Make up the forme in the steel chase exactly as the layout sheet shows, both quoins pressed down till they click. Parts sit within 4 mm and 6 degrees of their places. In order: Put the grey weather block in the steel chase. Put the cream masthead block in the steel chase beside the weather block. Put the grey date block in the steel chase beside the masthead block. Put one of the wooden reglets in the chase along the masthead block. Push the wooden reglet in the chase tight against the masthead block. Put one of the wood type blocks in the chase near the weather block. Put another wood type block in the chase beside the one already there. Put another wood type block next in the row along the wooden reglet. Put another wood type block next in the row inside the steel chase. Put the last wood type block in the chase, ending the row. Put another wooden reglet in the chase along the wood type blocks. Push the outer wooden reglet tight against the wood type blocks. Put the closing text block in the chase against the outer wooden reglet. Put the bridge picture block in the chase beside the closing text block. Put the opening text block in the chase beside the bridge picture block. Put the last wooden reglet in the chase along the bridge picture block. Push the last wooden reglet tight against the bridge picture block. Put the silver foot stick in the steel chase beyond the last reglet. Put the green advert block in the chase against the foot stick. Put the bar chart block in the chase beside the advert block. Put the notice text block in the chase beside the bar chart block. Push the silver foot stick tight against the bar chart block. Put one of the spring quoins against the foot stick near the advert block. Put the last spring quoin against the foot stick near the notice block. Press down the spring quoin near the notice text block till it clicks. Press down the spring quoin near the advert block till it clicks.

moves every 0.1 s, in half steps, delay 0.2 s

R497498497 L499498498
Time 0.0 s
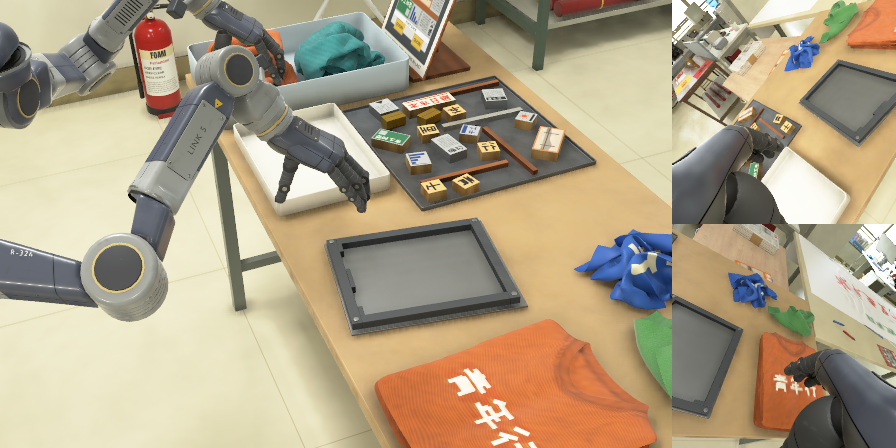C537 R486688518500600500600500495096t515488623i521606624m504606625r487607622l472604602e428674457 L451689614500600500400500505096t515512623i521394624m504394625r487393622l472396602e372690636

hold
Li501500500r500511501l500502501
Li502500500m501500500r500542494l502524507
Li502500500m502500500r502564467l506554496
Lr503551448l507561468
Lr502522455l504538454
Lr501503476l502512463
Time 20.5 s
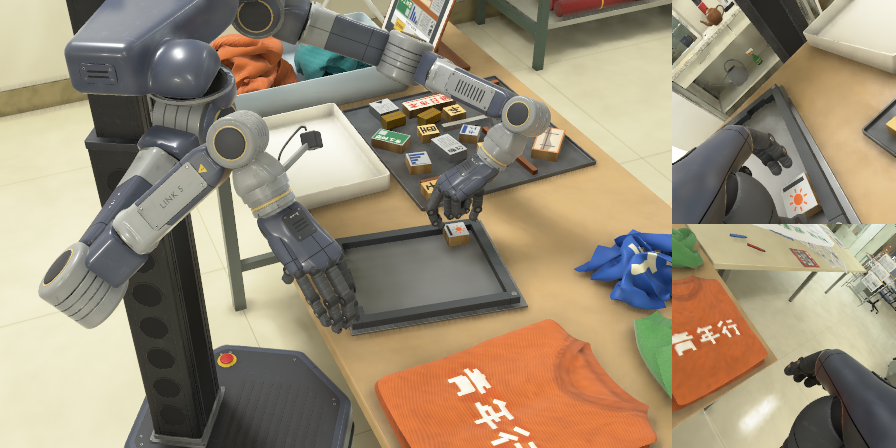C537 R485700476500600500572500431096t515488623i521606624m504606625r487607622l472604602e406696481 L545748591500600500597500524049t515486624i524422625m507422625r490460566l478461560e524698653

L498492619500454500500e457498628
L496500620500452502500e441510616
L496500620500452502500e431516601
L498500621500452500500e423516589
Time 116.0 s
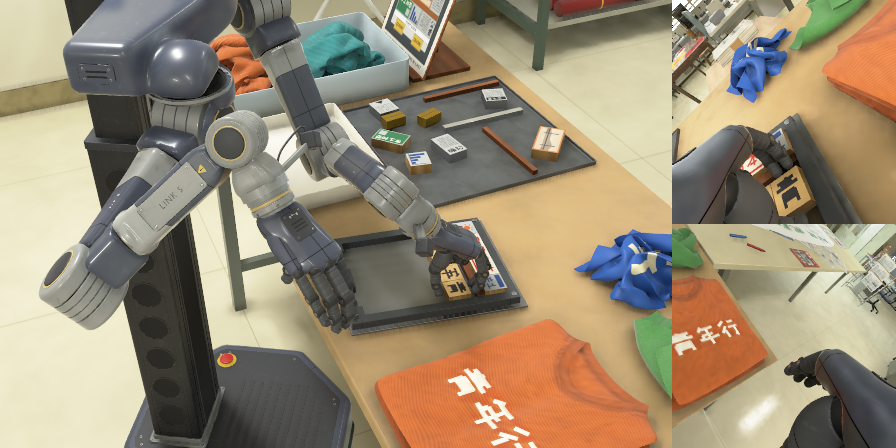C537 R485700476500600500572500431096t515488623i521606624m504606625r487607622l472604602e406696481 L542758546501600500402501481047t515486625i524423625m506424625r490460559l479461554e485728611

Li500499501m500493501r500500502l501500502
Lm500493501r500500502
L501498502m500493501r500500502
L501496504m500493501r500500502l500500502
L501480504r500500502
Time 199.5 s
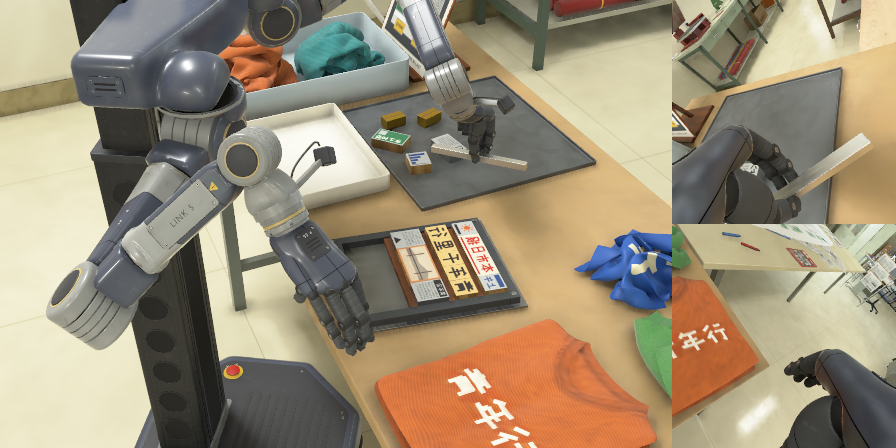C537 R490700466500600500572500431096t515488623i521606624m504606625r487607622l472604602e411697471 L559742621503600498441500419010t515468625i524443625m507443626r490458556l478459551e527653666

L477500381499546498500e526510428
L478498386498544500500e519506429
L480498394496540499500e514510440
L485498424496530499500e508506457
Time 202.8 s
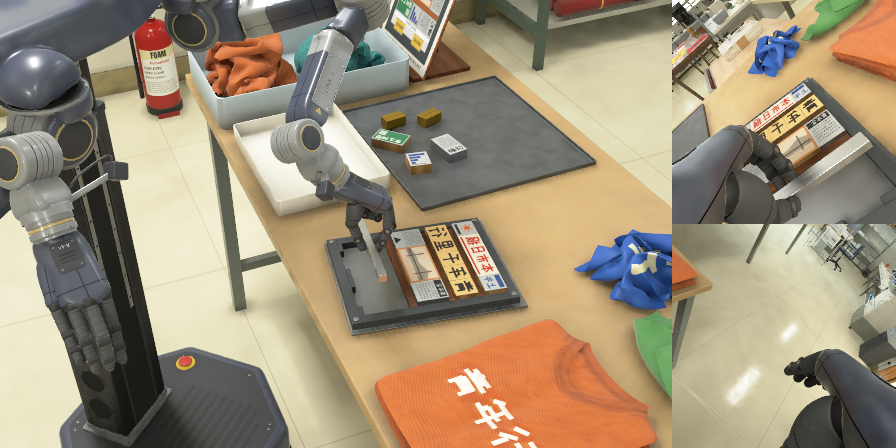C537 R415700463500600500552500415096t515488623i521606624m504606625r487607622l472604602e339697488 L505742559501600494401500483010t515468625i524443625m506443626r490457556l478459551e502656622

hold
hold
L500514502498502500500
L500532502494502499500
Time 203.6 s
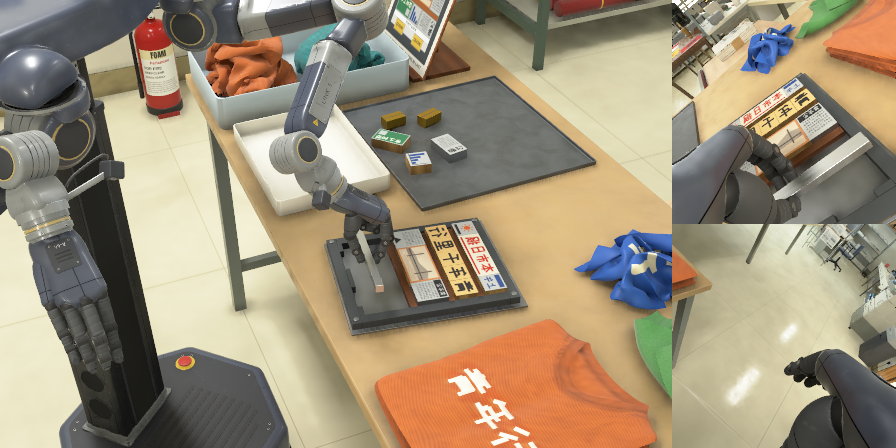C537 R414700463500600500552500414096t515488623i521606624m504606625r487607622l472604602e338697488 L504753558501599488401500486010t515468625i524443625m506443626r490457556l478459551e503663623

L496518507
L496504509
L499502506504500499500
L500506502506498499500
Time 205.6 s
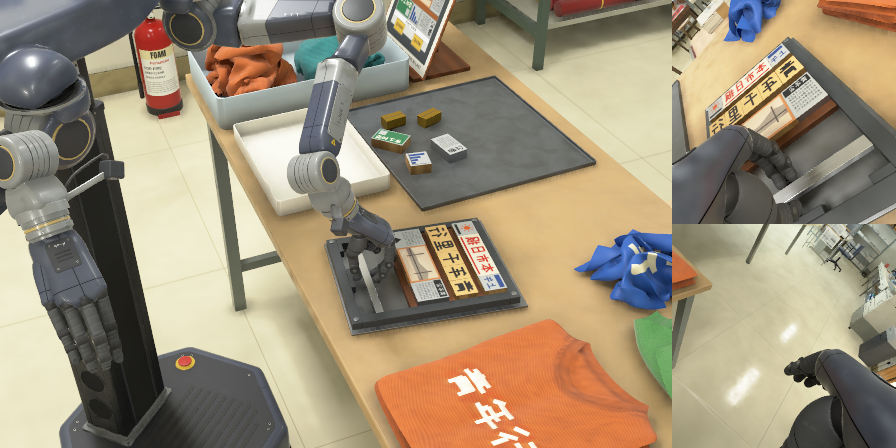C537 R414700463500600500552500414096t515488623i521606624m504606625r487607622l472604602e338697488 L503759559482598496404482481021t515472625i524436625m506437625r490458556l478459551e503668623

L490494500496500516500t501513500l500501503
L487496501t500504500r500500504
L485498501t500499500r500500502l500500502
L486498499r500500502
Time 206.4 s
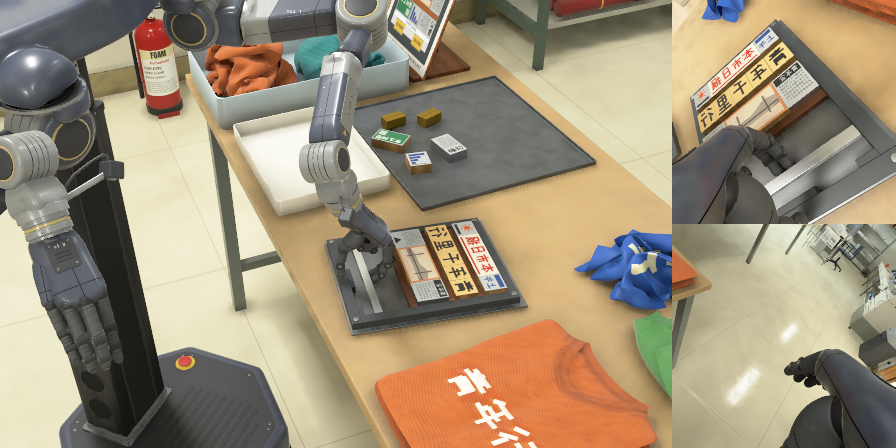C537 R414700463500600500552500414096t515488623i521606624m504606625r487607622l472604602e338697488 L498758558471596494406471481046t516484624i524423625m506423625r490459565l478460558e503669626

Ll501501501
hold
hold
Le501510506
Le500536516
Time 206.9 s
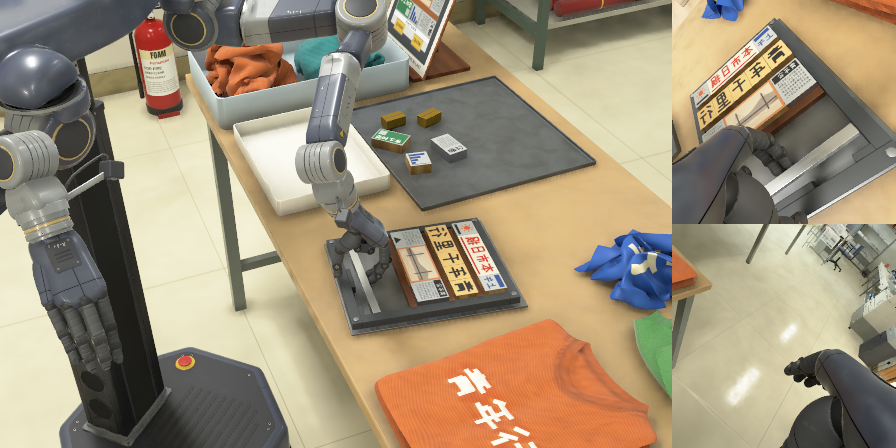C537 R414700463500600500552500414096t515488623i521606624m504606625r487607622l472604602e338697488 L498758558471596494406471481046t516484624i524423625m506423625r490459566l479461560e503669625

Le497562522
Le492576525
Le488574524
Le484570517
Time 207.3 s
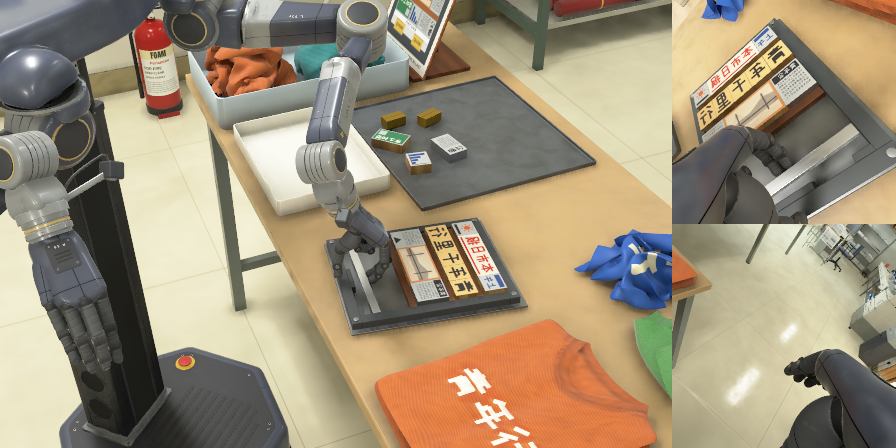C537 R414700463500600500552500414096t515488623i521606624m504606625r487607622l472604602e338697488 L498758558471596494406471481046t516484624i524423625m506423625r490459566l479461560e503680630

Le480570514
L501494502500500498500e484552508
L505484503501500496500e493518502
L507464506503502488500e505486497
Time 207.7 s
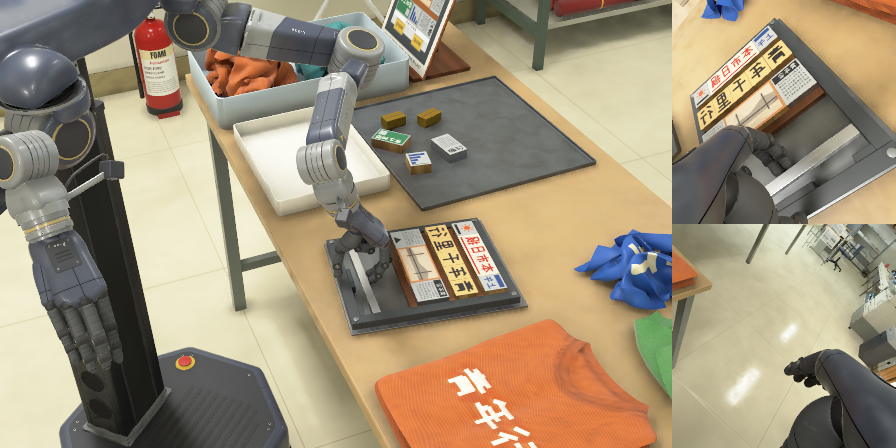C537 R414700463500600500552500414096t515488623i521606624m504606625r487607622l472604602e338697488 L498758558471596494406471481046t516484624i524423625m506423625r490459566l479461560e499695633

L502440507503506480500e512464493
L506436518501520478500
L516450535503540480500
L529468552501558486500e504458594
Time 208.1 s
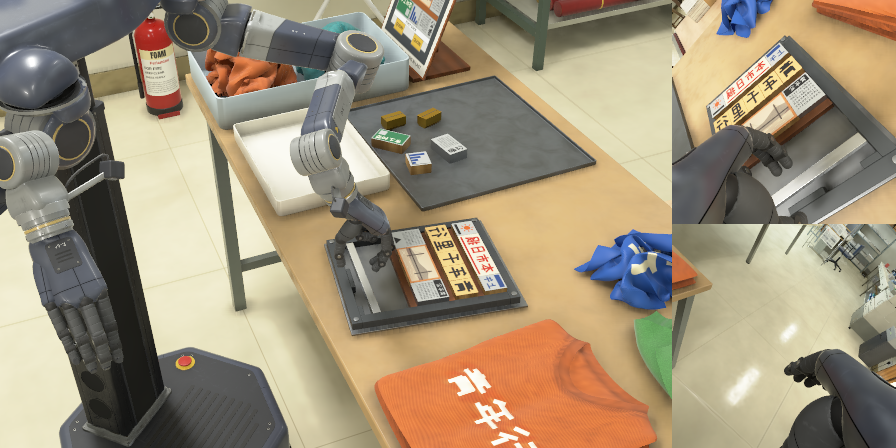C537 R414700463500600500552500414096t515488623i521606624m504606625r487607622l472604602e338697488 L500748559482598496403482485046t516484624i524423625m506423625r490459566l479461560e501689634

L538482567498572491500e487460631
L538492575499576496500e469462645
L535498576499576498500e453462637
L536500574498572500500e445458618
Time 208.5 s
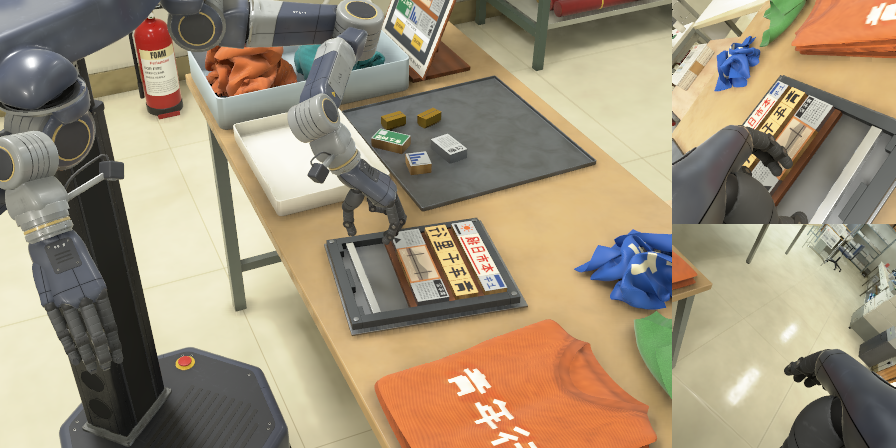C537 R414700463500600500552500414096t515488623i521606624m504606625r487607622l472604602e338697488 L507742571492600503405491531046t516484624i524423625m506423625r490459566l479461560e498680660

L534500574498568500500e449436595
Re501502494 L532500571498562500500e455422567
L529498567498554500500e459446550
L526496562496546499500e461484544
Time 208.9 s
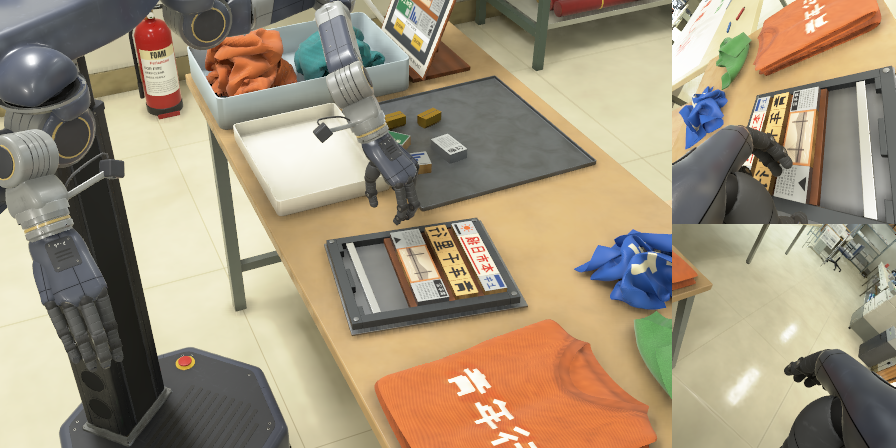C537 R414700463500600500552500414096t515488623i521606624m504606625r487607622l472604602e338697488 L515743588495600507435492576046t516484624i524423625m506423625r490459566l479461560e488666681

L522498561496544499500e460526540
L523498567498548500500e458570539
L523500575498552500500e456596531
L520500587498554500500e462576520
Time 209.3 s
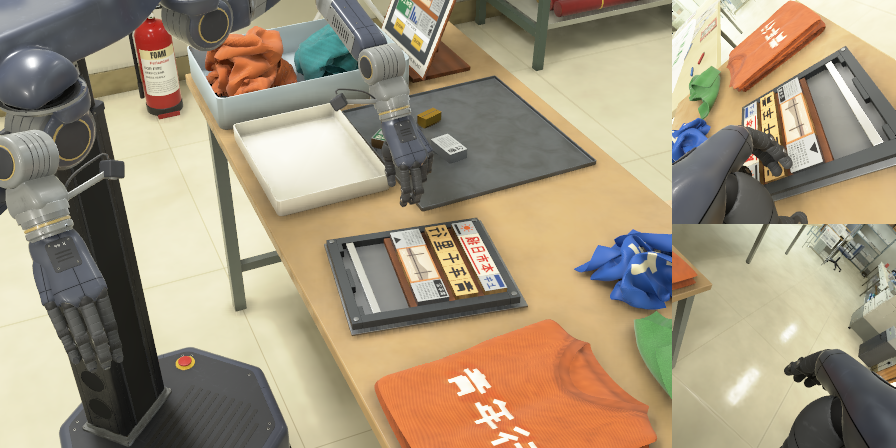C537 R414700463500600500552500415096t515488623i521606624m504606625r487607622l472604602e338697488 L521742601498600506466494594046t516484624i524423625m506423625r490459566l479461560e478671691

L515500600498556500500e472538514
L510500611498556500500e481516510
L507500617498550500500e486504509
L499500617498544500500e487498509
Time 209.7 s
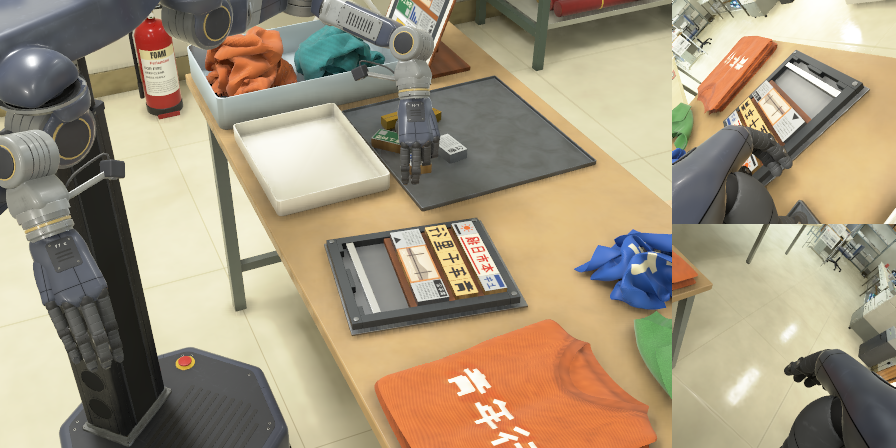C537 R414700463500600500552500414096t515488623i521606624m504606625r487607622l472604602e338697488 L525742622500600503506497600046t516484624i524423625m506423625r490459566l479461560e471682695

L488500618500536500500e485492513
L480500619501528502500e478490515
L476500618501522502500e477478517
L477502614500518500500e480478516
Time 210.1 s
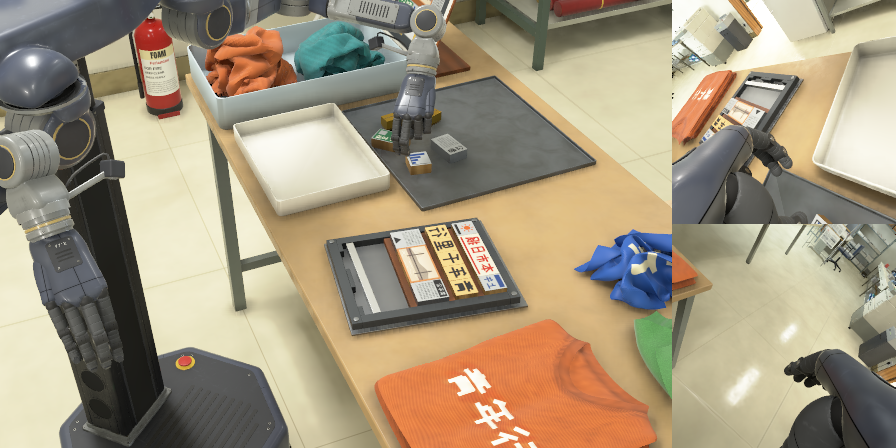C537 R414700463500600500552500414096t515488623i521606624m504606625r487607622l472604602e338697488 L524742648501600501536499593046t516484624i524423625m506423625r490459566l479461560e466682698

L479508604500512500500e481490512
L482516582501506502500
L489526545
L497528514
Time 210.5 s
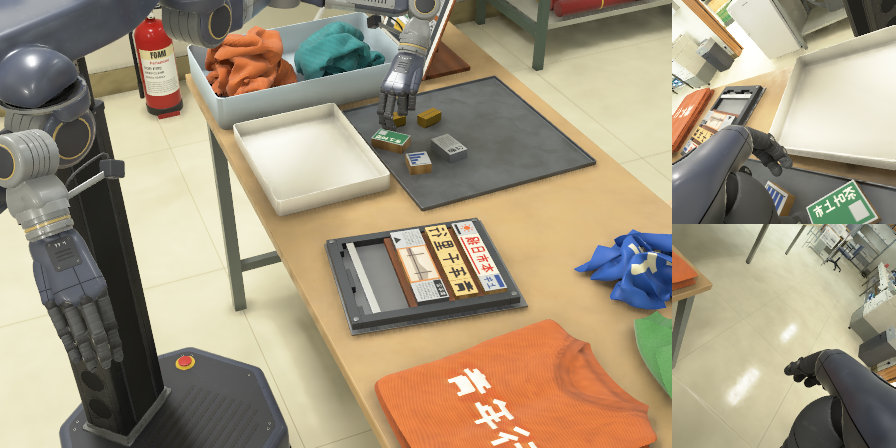C537 R414700463500600500552500414096t515488623i521606624m504606625r487607622l472604602e338697488 L520744671501600499546501589046t516484624i524423625m506423625r490459566l479461560e462680701

L500516502
L498504500
hold
hold
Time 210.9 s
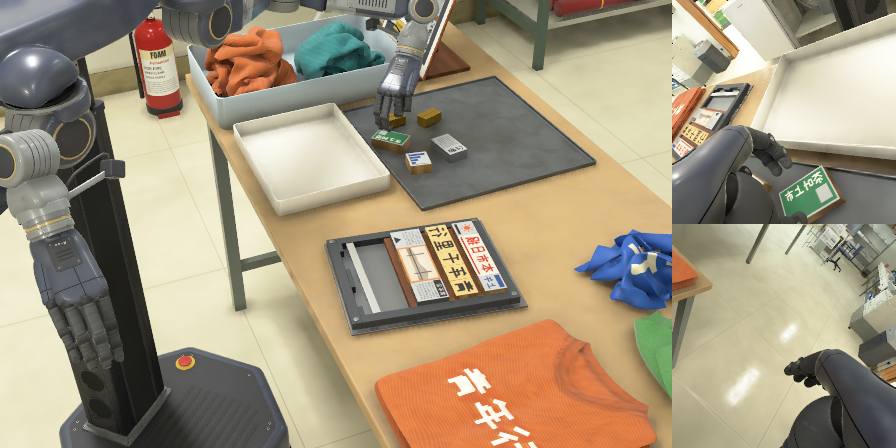C537 R414700463500600500552500414096t515488623i521606624m504606625r487607622l472604602e338697488 L519748675499600500547501588046t516484624i524423625m506423625r490459566l479461560e462682700

hold
hold
L499498498
hold
hold
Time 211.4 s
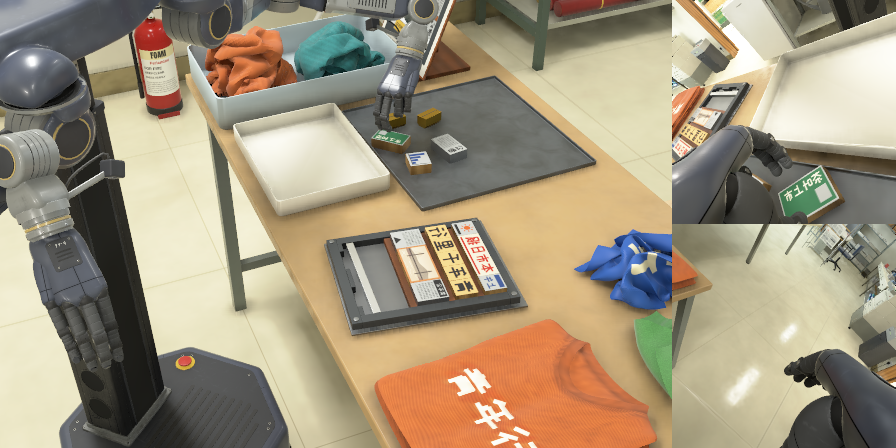C537 R414700463500600500552500414096t515488623i521606624m504606625r487607622l472604602e338697488 L519748675499600500547500588046t516484624i524423625m506423625r490459566l479461560e462682700

hold
L498512500t499506501i500494500m500494500
L498526500
L498538500
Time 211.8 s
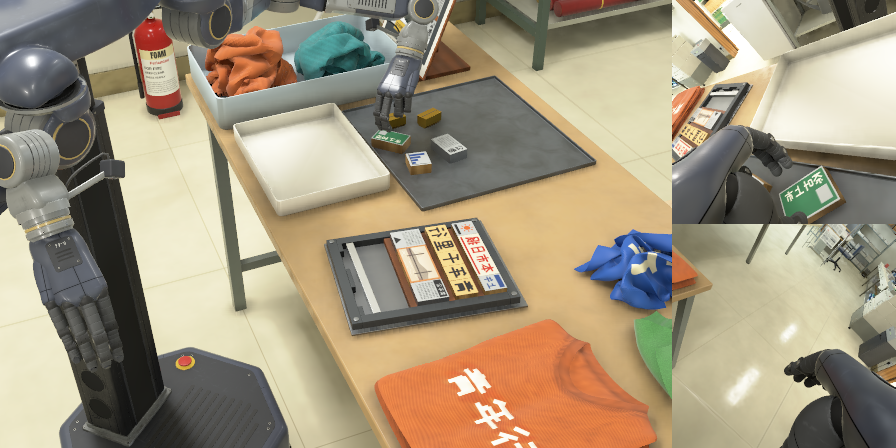C537 R414700463500600500552500414096t515488623i521606624m504606625r487607622l472604602e338697488 L519749675500600500547500588049t515485624i524422625m506422626r490459566l479461560e462682700

L498542500e504516493
L498534500m500499500e501510494
L498522501e501510496
L498512501e499504498
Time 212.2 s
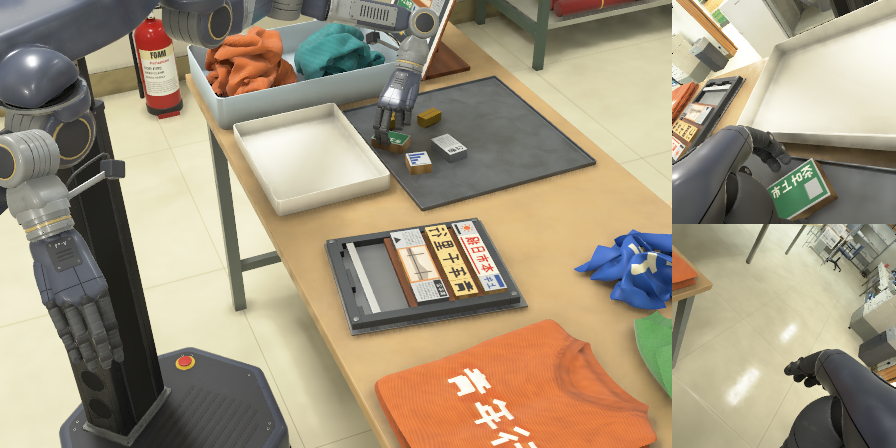C537 R414700463500600500552500414096t515488623i521606624m504606625r487607622l472604602e338697488 L519758674500600500546500589058t514490625i524417625m506417625r490459566l479461560e463686698

hold
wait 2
Lt501496500i500505500m500505500
hold
Li500505500m500505500
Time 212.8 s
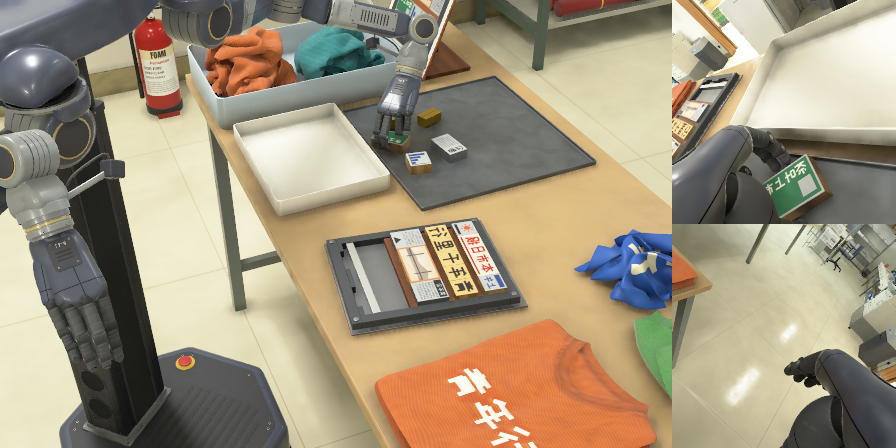C537 R414700463500600500552500414096t515488623i521606624m504606625r487607622l472604602e338697488 L519759675500600500547500589058t514490625i524417625m506417625r490459566l479461560e463687698

Lt500496500i500505500m500505500
Lt500496500i500505500m500505500
Li500505500m500505500
Lt500496500i500505500m500505500
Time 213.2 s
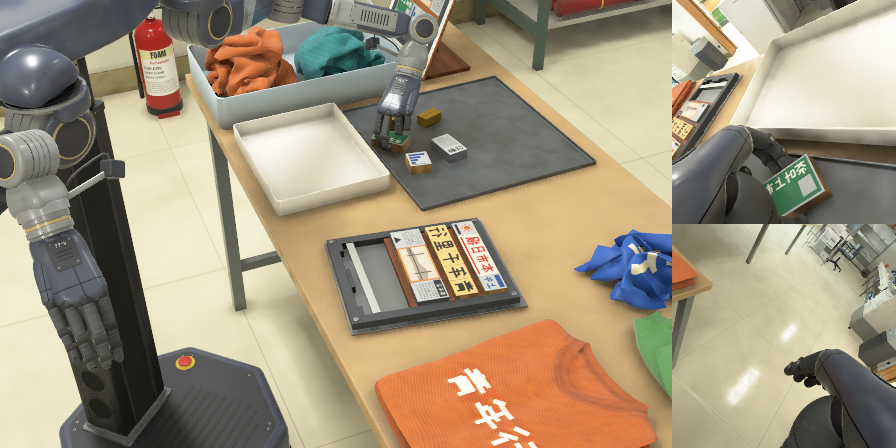C537 R414700463500600500552500414096t515488623i521606624m504606625r487607622l472604602e338697488 L519759675500600500547500589047t515485625i524424625m506423625r490459566l479461560e463687698

Lt500499499i499500500m500501499
Lt500494499i500501500m500502499l500499499
Lt500489498i500503499m500503498r500500497l500500497
Lt501487498i500505499m500505499l501500497
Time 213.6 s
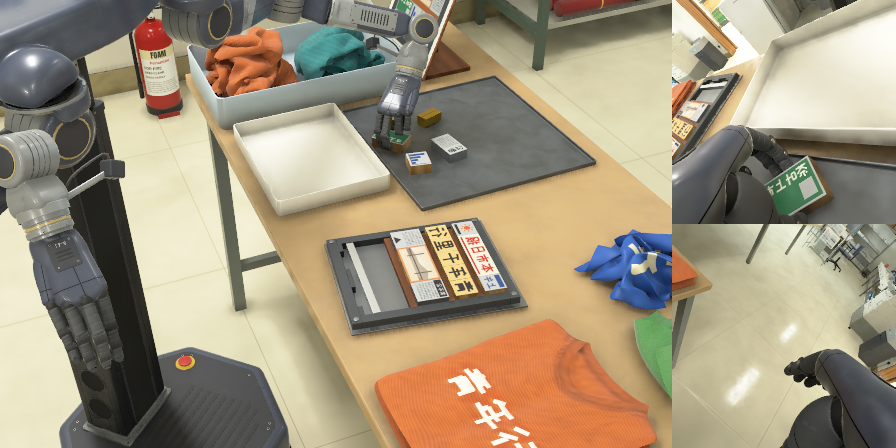C537 R414700463500600500552500414096t515488623i521606624m504606625r487607622l472604602e338697488 L519759675500600500547500589043t515484624i523426625m506426625r490459566l479461560e463687698

Lr500500497l501500497
Li499506499m499507498r500500497l501499497
hold
Lr500500497l500500498
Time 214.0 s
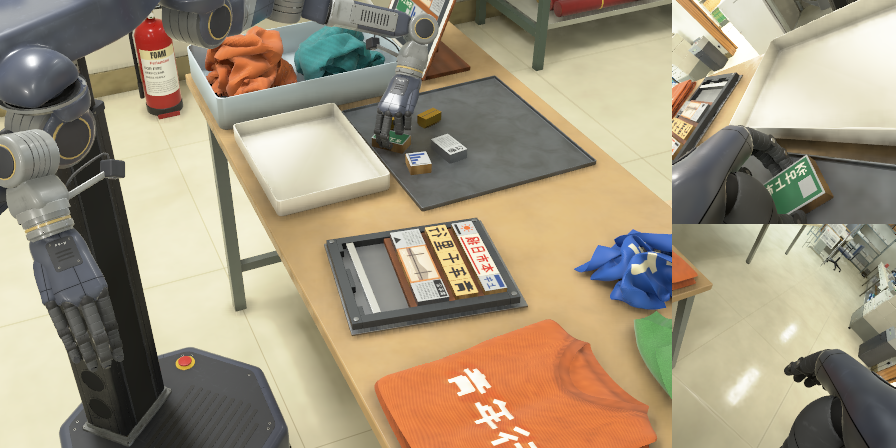C537 R414700463500600500552500414096t515488623i521606624m504606625r487607622l472604602e338697488 L519759675500600500547500589041t515482624i524426625m506426625r490460562l479461556e463687698

Lm500506499r500500497l500500498
hold
L498490500r500499497l500499498
L498476500
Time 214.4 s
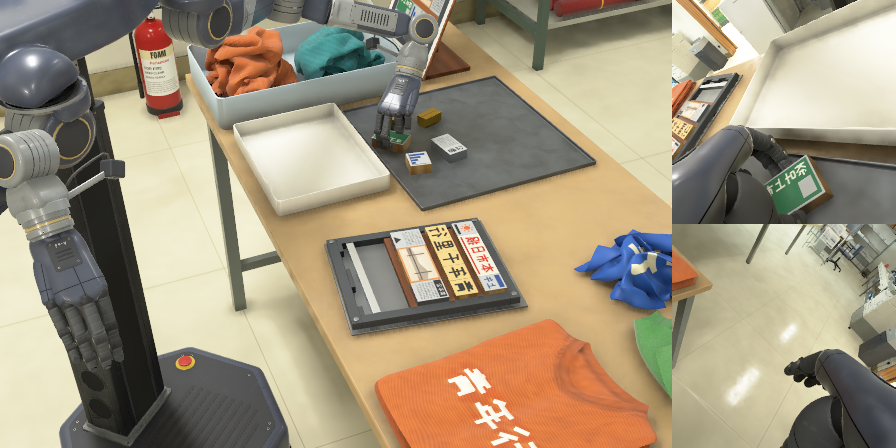C537 R414700463500600500552500414096t515488623i521606624m504606625r487607622l472604602e338697488 L519759675500600500547500589041t515482624i524427625m506427625r491460559l479460553e463687698

L499452494500496498500
L502424482500488498500t500488498r499499499l500499499
L508422459500474500500e480468516
L516448426498454500500e478482513
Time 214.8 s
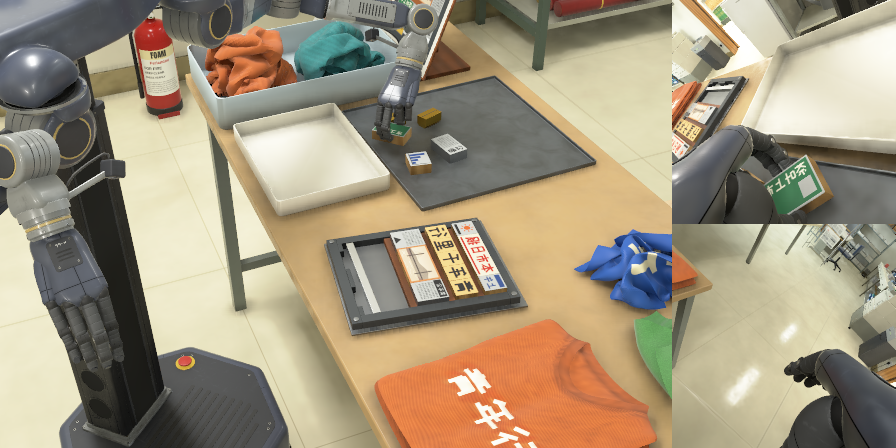C537 R414700463500600500552500414096t515488623i521606624m504606625r487607622l472604602e338697488 L520749673500600500543499590041t515482624i524427625m506427625r490459557l479459552e461683700

L519474404498442500500r500498499e479500509
L518490399498438500500e480508507
L516498401500436500500e482506506
L513500402500434500500e491496504
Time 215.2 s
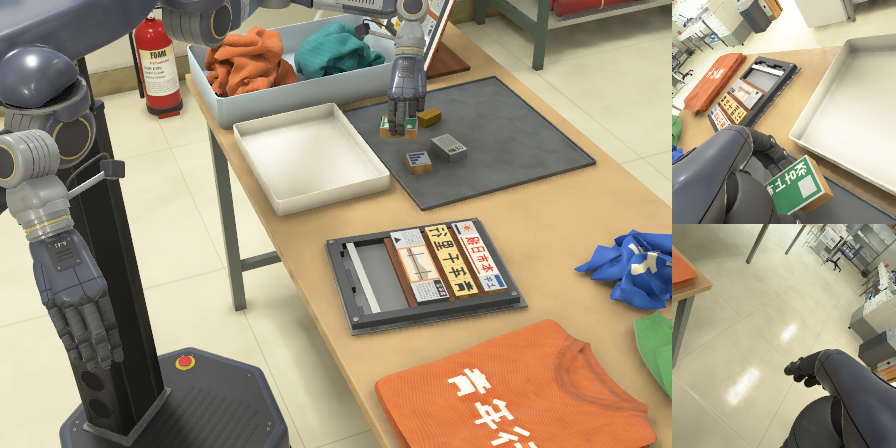C537 R414700463500600500552500414096t515488623i521606624m504606625r487607622l472604602e338697488 L524742654500600500504500600041t515482624i524427625m506427625r490457556l478459551e457681703

L507498401499436498500e501480502
L503498402499438498500e517466498
L500498414499444498500e532440493
L496498431499456498500e542430487
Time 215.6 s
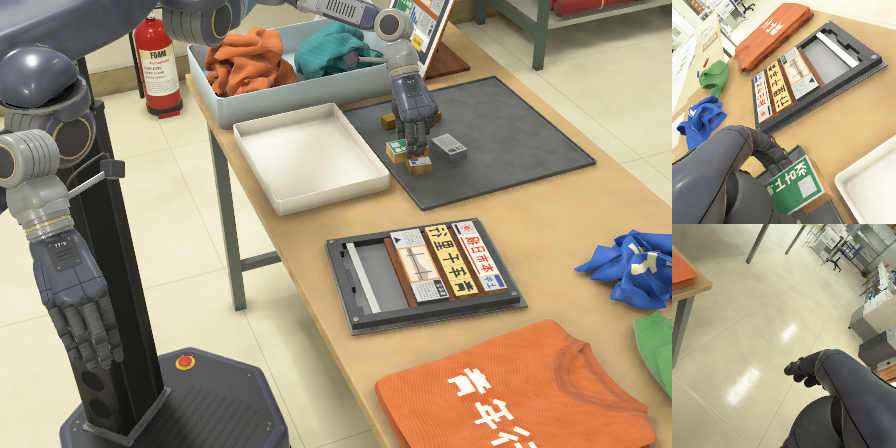C537 R414700463500600500552500414096t515488623i521606624m504606625r487607622l472604602e338697488 L526742632499600501456499590041t515482624i524427625m506427625r490457556l478459551e457676703

L493500443499464498500e547430476
L492500447498466500500e551440469
L486500445500464500500
L483498442500462500500
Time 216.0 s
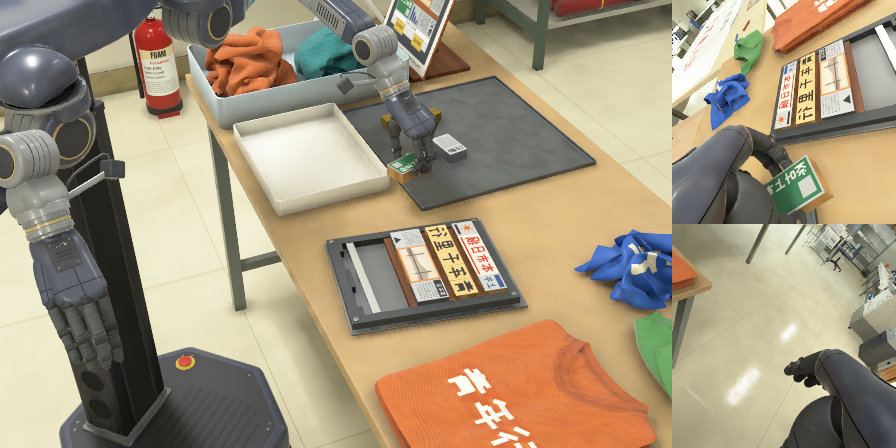C537 R414700463500600500552500414096t515488623i521606624m504606625r487607622l472604602e338697488 L525742618500600500431500573041t515482624i524427625m506427625r490457556l478459551e468661698

L483498442498462500500
L480498436499456498500
L470498421500446498500e573576429
L460496410500438500500e592566392
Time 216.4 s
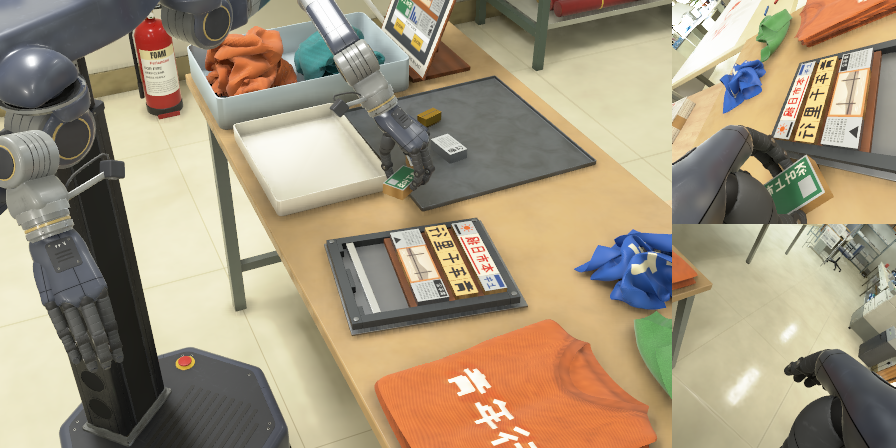C537 R414700463500600500552500414096t515488623i521606624m504606625r487607622l472604602e338697488 L521742605500600500413500549041t515482624i524427625m506427625r490457556l478459551e477672692

L454496407500434500500e593562362
L452502410500436500500e578556346
L452508417502442500500
L460514435502454500500
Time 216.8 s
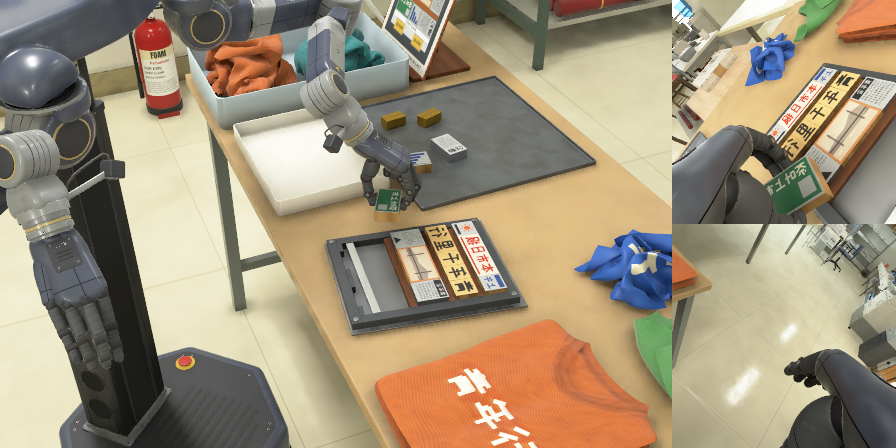C537 R414700463500600500552500414096t515488623i521606624m504606625r487607622l472604602e338697488 L512742584500600499400500503041t515482624i524427625m506427625r490457556l478459551e495686664

L477524466502476500500
L492524492500492500500
L497512503
hold
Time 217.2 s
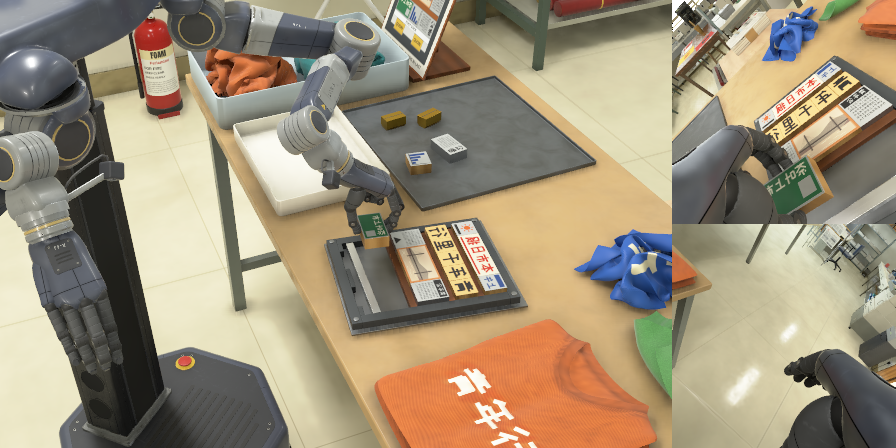C537 R414700463500600500552500414096t515488623i521606624m504606625r487607622l472604602e338697488 L506746575500600500402500481041t515482624i524427625m506427625r490457556l478459551e498693646

hold
hold
L500512498
L501524496
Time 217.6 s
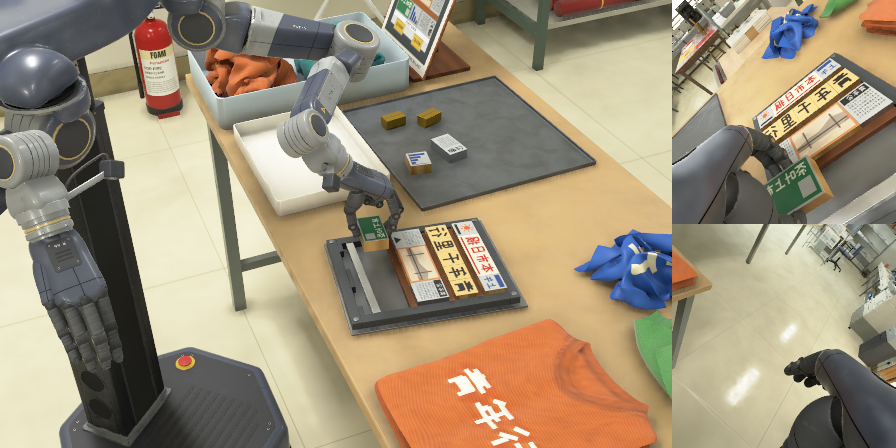C537 R414700463500600500552500414096t515488623i521606624m504606625r487607622l472604602e338697488 L506747575500600500402500481041t515482624i524427625m506427625r490457556l478459551e498693646

L499530498500498500500e498508491
L498532500
L500532502
L499528506
